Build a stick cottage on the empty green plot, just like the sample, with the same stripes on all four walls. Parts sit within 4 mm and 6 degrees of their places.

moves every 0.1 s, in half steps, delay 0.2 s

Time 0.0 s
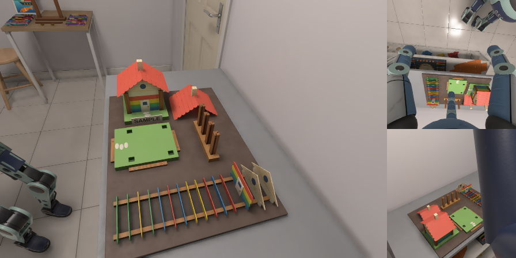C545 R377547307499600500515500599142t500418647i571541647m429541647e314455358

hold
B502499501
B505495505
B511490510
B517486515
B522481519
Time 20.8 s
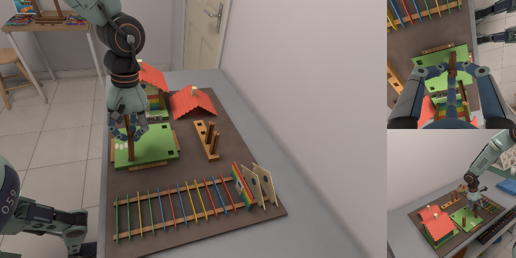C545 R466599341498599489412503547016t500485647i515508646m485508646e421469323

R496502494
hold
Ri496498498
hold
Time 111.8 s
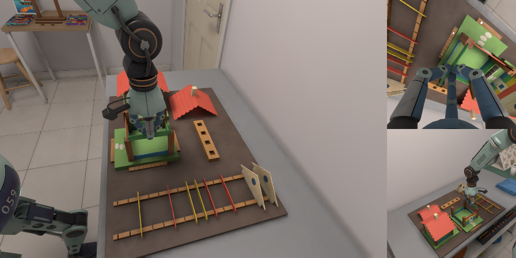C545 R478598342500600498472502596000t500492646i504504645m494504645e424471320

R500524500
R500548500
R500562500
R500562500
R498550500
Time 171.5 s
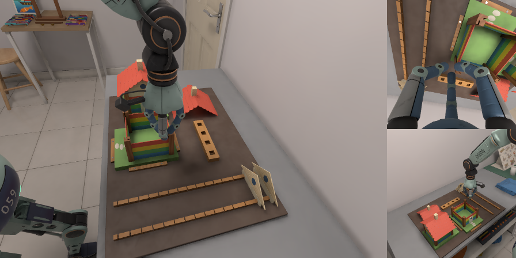C545 R492592338500600499502501600013t500485647i513508646m487507647e429474318

R614504467500570498500
R612506467500568498500
R614508467500568498500
R612510467500568498500
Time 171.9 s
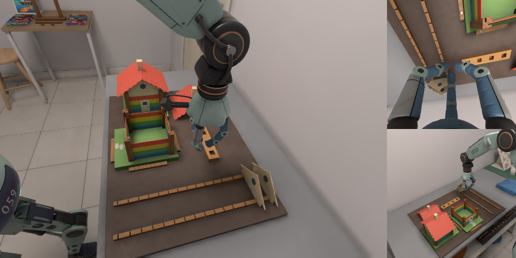C545 R520593330499600499558501582014t500485647i513508646m487507647e447491315

R608514469500566498500
R593528474500556498500
R575542479500546498500
R547546486500528498500
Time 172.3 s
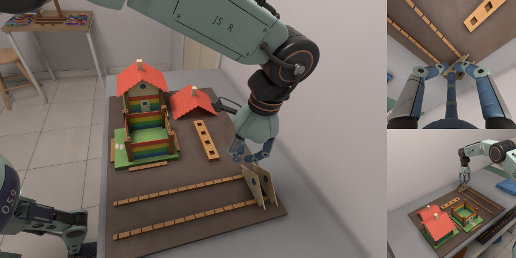C545 R541595324499600499587501549014t500485647i513508646m487507647e459509313

R520542495500512496500
R506524500
R502508502
hold
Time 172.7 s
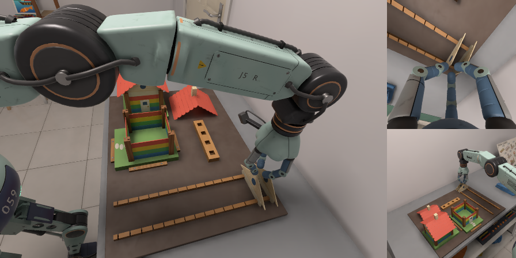C545 R552604320499600500596501527014t500485647i513508646m487507647e466531311

hold
R502514500
R502528500
R502534500
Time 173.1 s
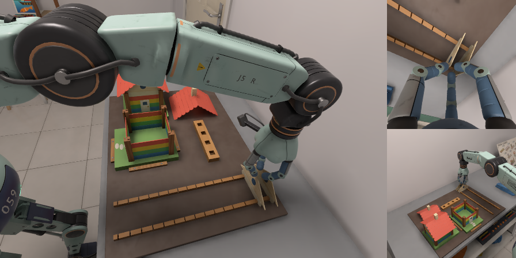C545 R552605320500600500596500527014t500485647i513508646m487507647e466531311

R500530498
R500518498
hold
hold
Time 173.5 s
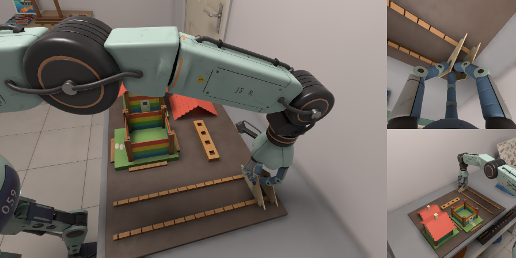C545 R552612320500600500596500527014t500485647i513508646m487507647e467535311

Rt500505500i496497500m504497500
hold
Rt500505500m505497500
Rt500505500i496497500m505497500
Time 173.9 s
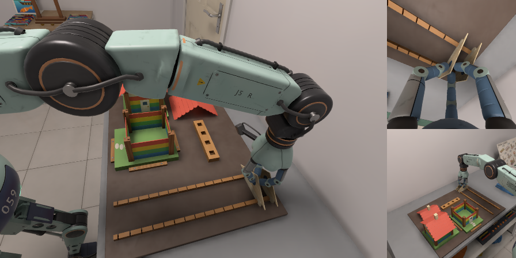C545 R552612320500600500596500527007t500488647i510506647m490506647e467535311

Rt500500499i496497500m501500500
Rt500499499i495497499m500500499
Rt500506497i494496496m507495496
Rt500517492i484491489m519489488
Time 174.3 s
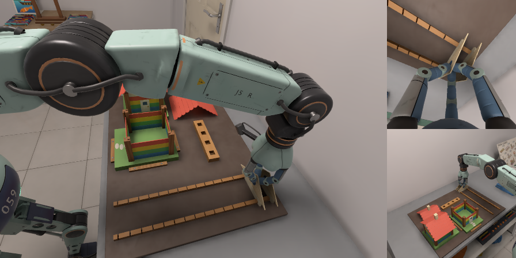C545 R552612320500600500596500527004t500488647i507504647m492505647e467535311

Rt500525486i475485479m528484478
Rt500526483i473483475m530482474
R500498502t500524484i472483474
R498480502
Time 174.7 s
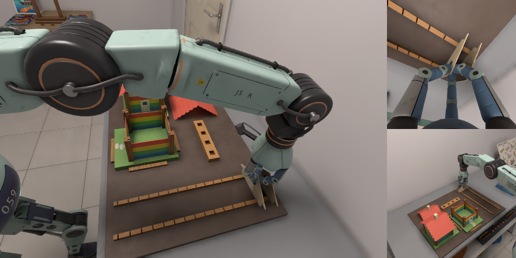C545 R552612320500600500596500527000t500492646i505504646m495504646e467535311

R494454502i473483475
R486424503
R476406509
R461400514
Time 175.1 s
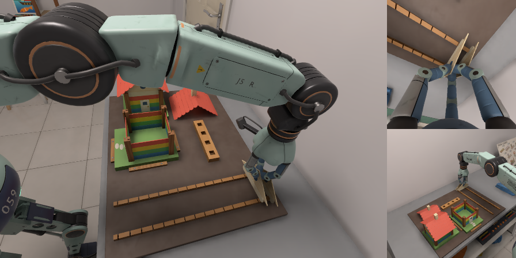C545 R551606321500600500596500527000t500492646i505504646m495504646e466531311

R447406518
R427428525
R408454532
R396476537
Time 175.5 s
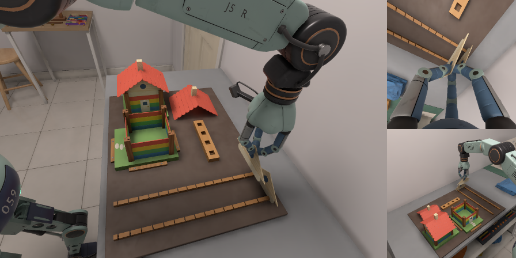C545 R542585324501600500596499527000t500492646i505504646m495504646e458508313

R394492537
R392500537
R392502537500502504500
R392500537
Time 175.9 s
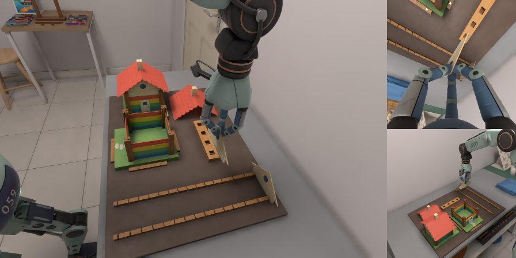C545 R517581333501600500596499527000t500492646i505504646m495504646e439481316

R394500537
R394502537
R394502537
R392500539
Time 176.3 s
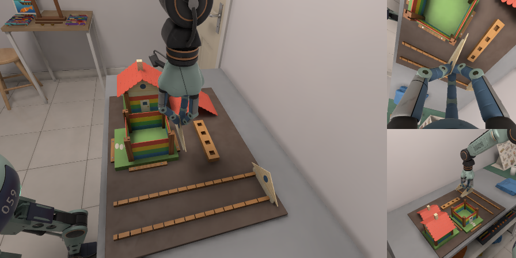C545 R496581340501600499596500527000t500492646i505504646m495504646e428472317

R392500539
R396502537500500504500
R406504534
R433516523
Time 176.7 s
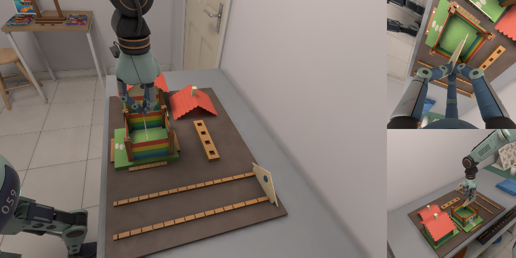C545 R473581348501600499596500527000t500492646i505504646m495504646e413464317

R465526512
R488520505
hold
R500500500
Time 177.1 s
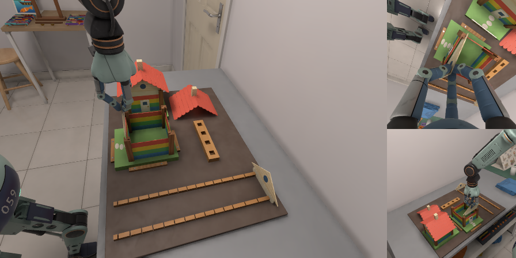C545 R460585352499600499596501527000t500492646i505504646m495504646e408462318

hold
hold
R500504500
R500506500500502500500
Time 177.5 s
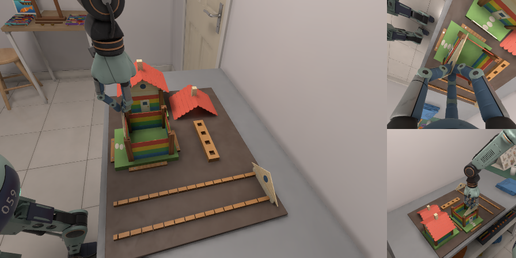C545 R460585352499600499596501527000t500492646i505504646m495504646e408462318

R500506500
R500506500
R500508500
R500510500
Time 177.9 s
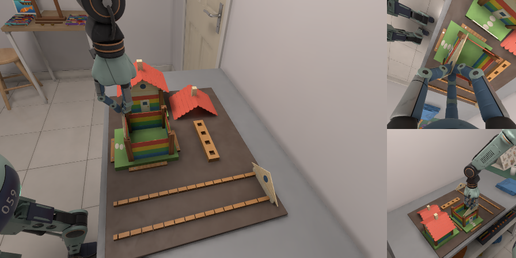C545 R460586352499600499597501526000t500492646i505504646m495504646e409462318

hold
hold
hold
hold
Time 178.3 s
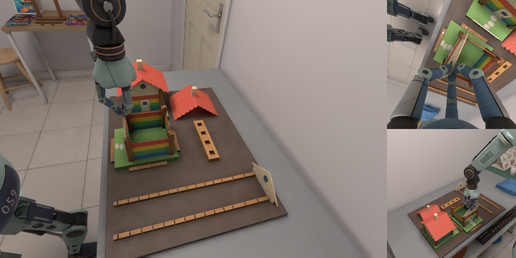C545 R460588352499600499597501526000t500492646i505504646m495504646e409463319

R500512500
R500522500
R500516500
hold
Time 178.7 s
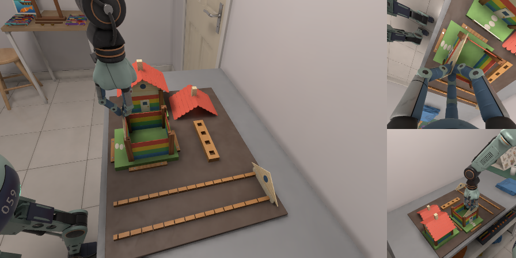C545 R460590352499600499597501526000t500492646i505504646m495504646e410463319

hold
hold
hold
Rt500517490i479488484m521487484
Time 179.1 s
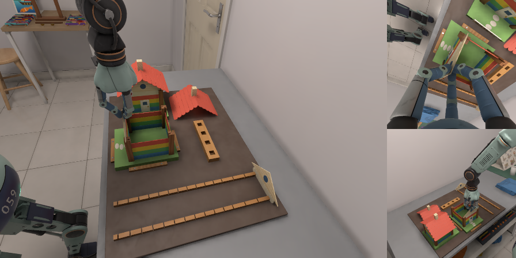C545 R460591352499600499597501526000t500492646i505504646m495504646e411464320

Rt500505497i493496496m507496496
Rt500499500i501501500m499501500
Rt500497500i503501500m497501500
Rt500495500i505502500m495503500
Rt500495500i505502500m495502500
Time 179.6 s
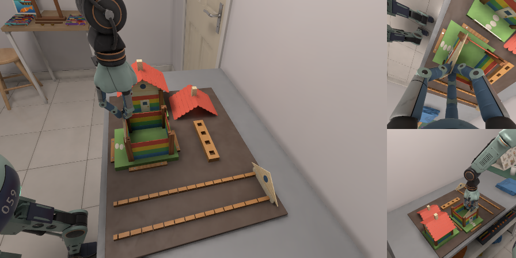C545 R460591352499600499597501526001t500490646i506505646m494505646e411464320

Rt500495500m495502500
Rt500499500
hold
Ri501500500
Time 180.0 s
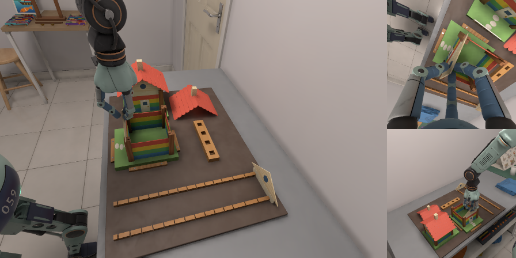C545 R460591352499600499597501526012t500485647i511507646m489507646e411464320

hold
hold
R500474500
R506448498
R535444490500500498500
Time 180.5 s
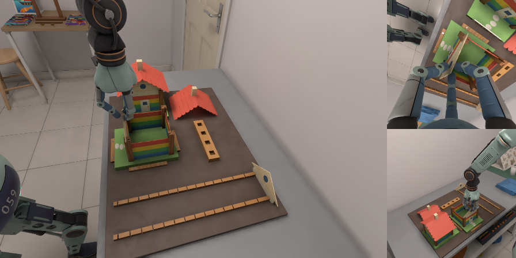C545 R460590352499600499597501526013t500485646i513507646m487508646e411464320

R567456481500500498500
R595476472500500496500
R614494467500500494500
R618504463500498494500
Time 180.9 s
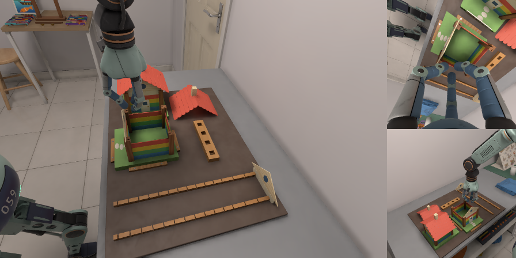C545 R470579350500600500597500526013t500485646i513507646m487508646e409462317

R620506463502498494500
R622504464502500494500
R620504465500500492500
R620504465500500492500
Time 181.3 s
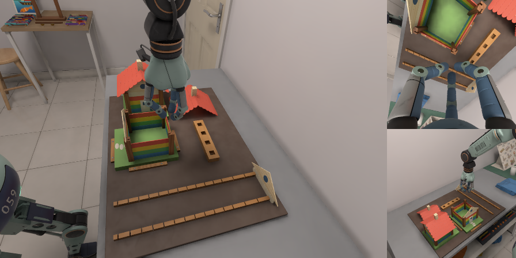C545 R495580342503600501596497527013t500485646i513507646m487508646e422469317

R620504465500500492500
R620506463500500492500
R620506463500500492500
R620508465502500492500
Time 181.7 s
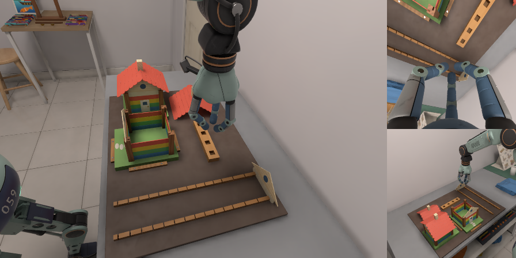C545 R525580333508600502596492527013t500485646i513507646m487508646e441484316

R618512465502498492500
R610532469500498492500
R597556472500500492500
R569580481
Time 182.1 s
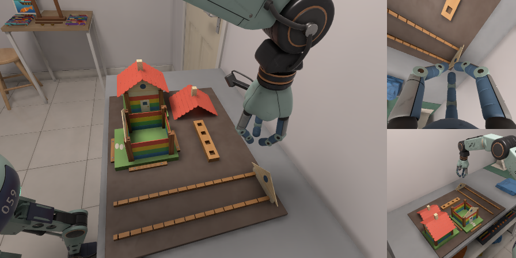C545 R550584326512599503595488527013t500485646i513507646m487508646e458506313

R541596488
R520584497
R508560500
R502530502
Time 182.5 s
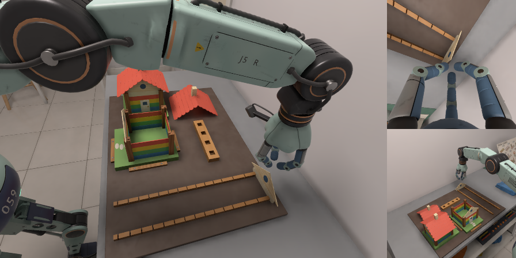C545 R560602323513599503595487527013t500485646i513507646m487508646e466529311

R500512500
R500502500
hold
hold
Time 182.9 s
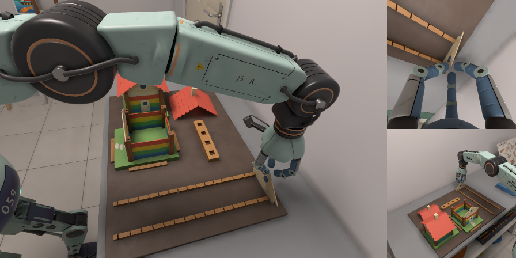C545 R560606323514599503595486527013t500485646i513507646m487508646e466530311

R502512502
R504526502500500498500
R504534500
R504530500
R504518500
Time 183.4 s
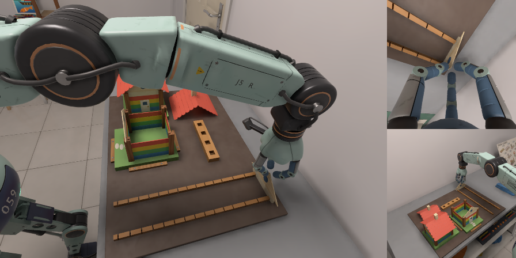C545 R561609323515599503595485527013t500485646i513507646m487508646e466533312

hold
hold
hold
Rt500504500i496498500m503498500
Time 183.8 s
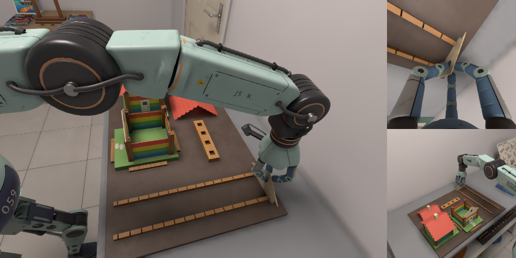C545 R561612323515599503595485527013t500485646i513507646m487508646e467535312

Rt500505500
Rt500505500i496498500m504497500
Rt500505500i496498500m504497500
Rt500499500i496497500m504497500
Rt500499500i495497500m504497500
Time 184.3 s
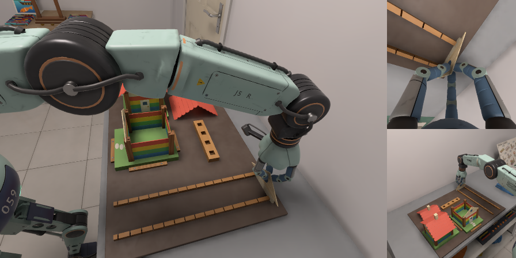C545 R561612323515599503595485527006t500489647i510506647m490506646e467535312

Ri495497499m505497499
Rt500511495i489493493m511494493
Rt500521489i479487483m521488483
Rt500527483i471483472m529483473
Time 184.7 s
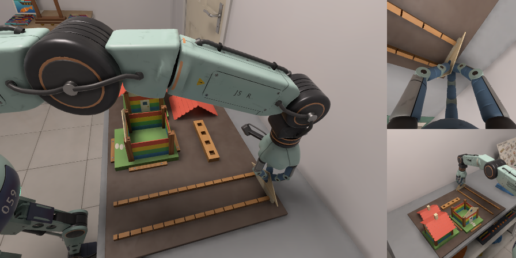C545 R561612323515599503595485527003t500488647i507504648m493504648e467535312

R500498500i472483473
R496482500i472483474
R494462502
R486434505
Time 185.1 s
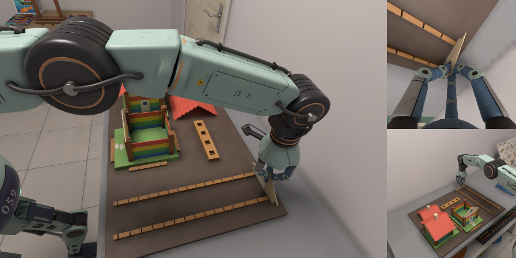C545 R561612323515599503595485527000t500492646i505503646m495504646e466533312

R478412509
R469400517
R459404522
R440424533500500502500
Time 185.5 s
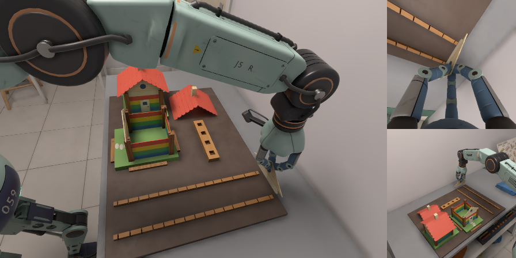C545 R558599324515599503595484527000t500492646i505503646m495503646e464521312

R422446542500500504500
R412472548500502506500
R406488552500500506500
R406498552500500506500
